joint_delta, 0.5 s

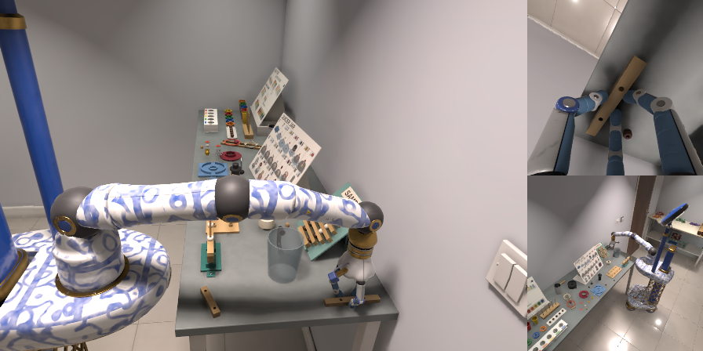R joints 17 73 36 43 -37 71 -81, 699 -49 15, 0 -1 -100, 0 100 -1, 26, tips 0 -20 147, 18 11 147, -18 11 147. Torso joints 573. Base. Camera 341 -676 701, 15 88 -45, 99 -14 5

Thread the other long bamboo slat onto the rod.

R499504501498501499499487t500508496i493495497m507495497 B500500500
